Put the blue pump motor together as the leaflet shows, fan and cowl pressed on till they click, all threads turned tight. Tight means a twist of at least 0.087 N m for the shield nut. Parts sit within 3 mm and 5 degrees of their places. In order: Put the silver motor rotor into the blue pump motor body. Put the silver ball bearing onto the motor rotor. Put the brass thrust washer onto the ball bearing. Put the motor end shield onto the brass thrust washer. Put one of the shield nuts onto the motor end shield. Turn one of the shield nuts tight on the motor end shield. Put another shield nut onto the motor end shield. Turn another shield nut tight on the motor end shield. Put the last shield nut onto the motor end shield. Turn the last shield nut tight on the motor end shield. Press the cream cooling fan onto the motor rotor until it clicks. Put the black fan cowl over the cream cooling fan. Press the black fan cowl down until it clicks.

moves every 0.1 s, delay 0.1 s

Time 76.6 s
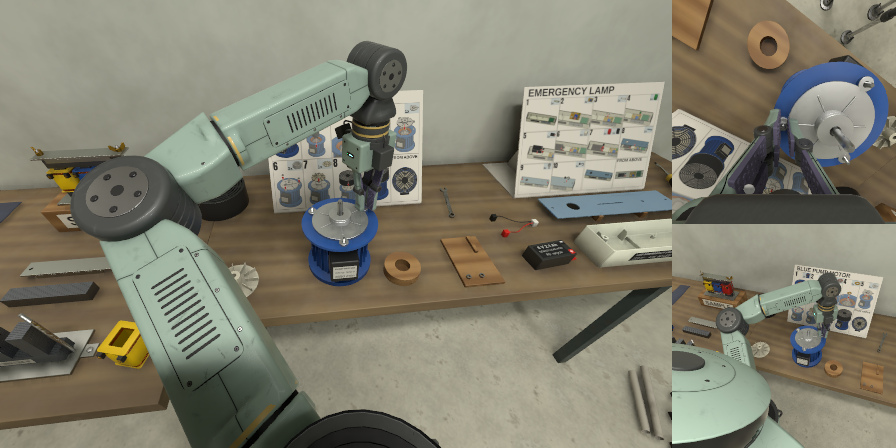C543 R517590369500600500415500448008e449550313

R500500500500559500500e500500500
R500500500500559500500e500497499
R500500500499559500500
R500500500499559500500e501499500
R501500500499559500500e501499500
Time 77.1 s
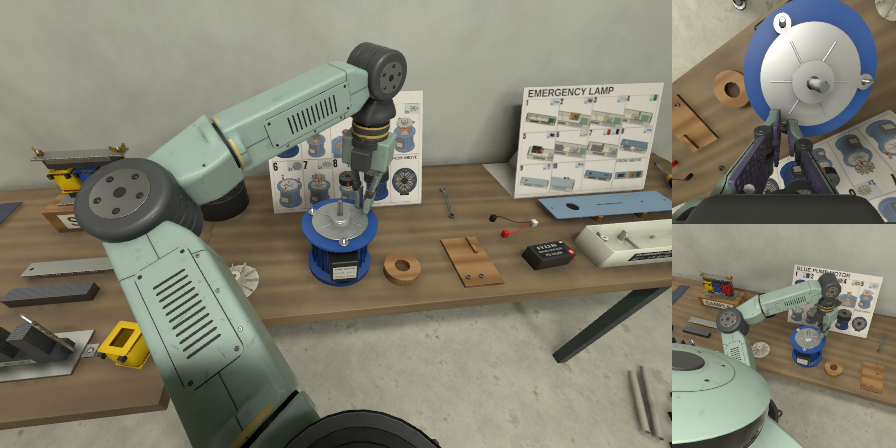C543 R517590369500600500419500558008e449551314

R501500500500560500500e500502501
R501500500500559500500e500500500
R501500500500560500500
R501500500499561500500e501496499
R501500500499560500500
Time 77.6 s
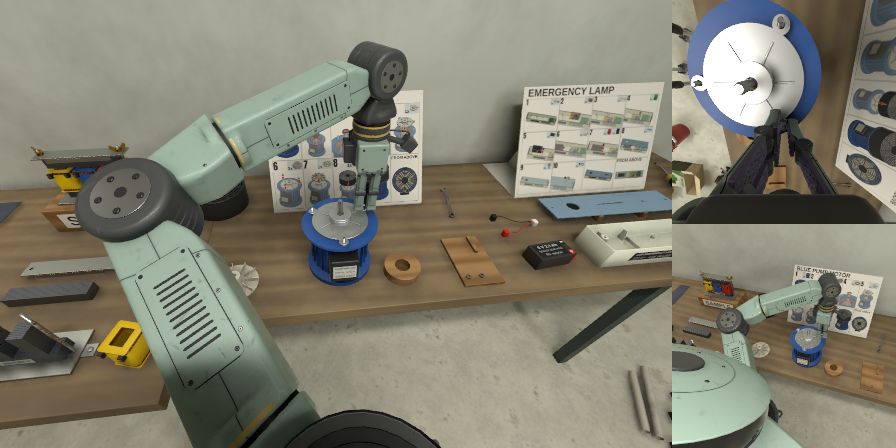C543 R517590369500600501502499600008e449551314

R501500500500559500500e500500500
R501500500500559500500e500498499
R501500499500559500500
R501500499500560500500e500499500
R501500499500560500500e500499500
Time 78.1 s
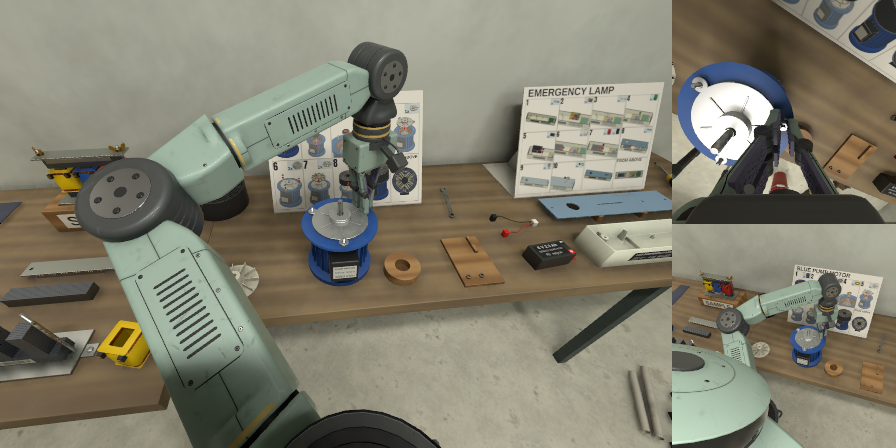C543 R517590369500600500589500546008e449551314

R501499499500556500500
R501499499500539500500e501504502
R501499500500515500510
R501499500500486500500e501489496
R500499500500461500500
